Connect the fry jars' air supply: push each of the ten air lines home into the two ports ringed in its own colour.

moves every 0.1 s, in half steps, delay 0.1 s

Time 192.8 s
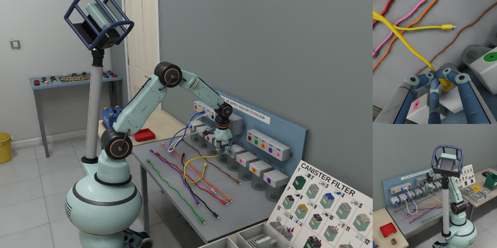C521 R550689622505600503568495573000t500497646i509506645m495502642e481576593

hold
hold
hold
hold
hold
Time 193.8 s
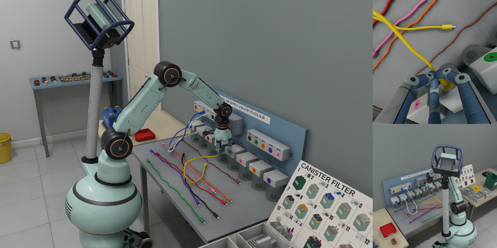C521 R550689622506600503568494573000t500496647i509505645m495502642e481576592

R518500509
R520500510
R523500512
R525500513
R523502512
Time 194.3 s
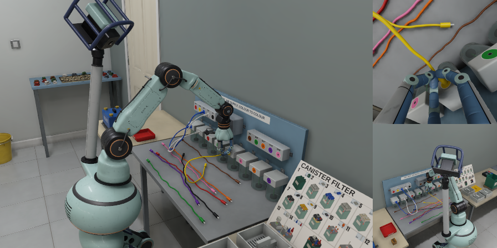C521 R552689623505600503568494573000t500495647i508504645m495500642e483578593

R525500513
R527500513
R505504503500500500500
R504502502501500498500
hold
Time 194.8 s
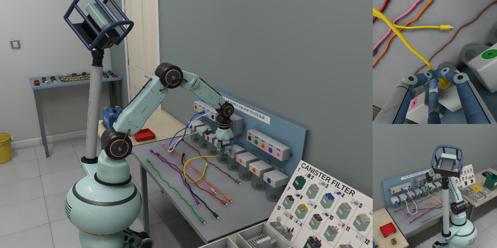C521 R552689623504600503568495574000t500494647i508503645m495499642e483577593

hold
hold
hold
R501500498500502496500
R494498495t500536470i464481460m532485466
R486498493t500511489i484493485m512496490
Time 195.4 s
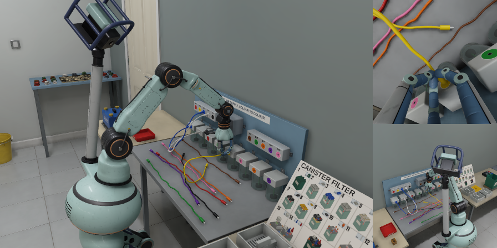C521 R552689623506600503568493573000t500494647i508503645m495500642e481576593

R481498488t500485499i509506500m487510503
R476494486t500477501i516510502m481513505
R471486486t500474503i519508503m482512506
R470470489t500488501i518502502m489507503
R471462490500498500500t500498500i505501501
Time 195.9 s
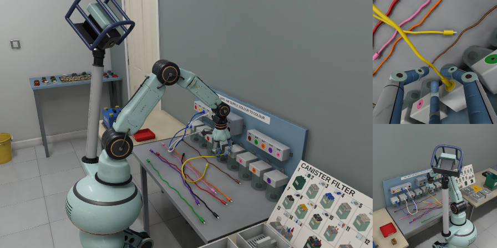C521 R546686620507600503568493573038t500471647i523514647m478513646e476572590

R470472498500486500500i499499500
R467488508499474502500
R469500513498466504500
R474510516499462502500
R478518518499462502500
